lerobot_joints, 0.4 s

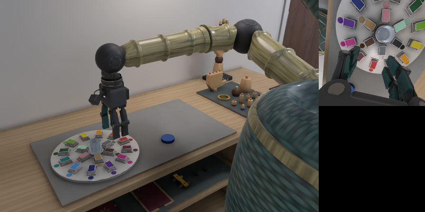R joints 105 13 86 103 104 86 -7, 616 175 99, 1 1 -100, 100 9 1, 64. Torso joints 472. Camera -166 452 578, 78 -44 -44, -49 -87 0
{"j1.pos": 104.7, "j2.pos": 13.3, "j3.pos": 86.5, "j4.pos": 102.8, "j5.pos": 103.6, "j6.pos": 86.2, "j7.pos": -6.6, "grip.pos": 57, "t1.pos": 472.3}

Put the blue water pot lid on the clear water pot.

{"j1.pos": 104.4, "j2.pos": 23.6, "j3.pos": 84.8, "j4.pos": 112.3, "j5.pos": 102.4, "j6.pos": 85.3, "j7.pos": -7.7, "grip.pos": 57, "t1.pos": 472.6}
